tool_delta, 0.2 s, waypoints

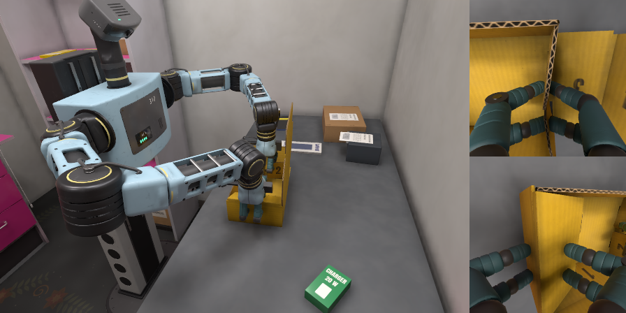R 23 512 604, 9 92 38, 23 -39 89, 35, tips 19 -26 110, 19 25 110, -19 26 110, -19 -25 110. L 76 534 801, 1 100 -1, 29 0 96, 0, tips 18 4 129, 19 -9 126, -19 -6 104, -19 7 104. Base. Camera 1342, -4 50 87, 100 7 0

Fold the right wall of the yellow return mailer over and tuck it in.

R498493515525499500500t500499501i500500500m500500499r500499501 L501502510500502501500t501486492i500519489m500510494r500490494 B500500500
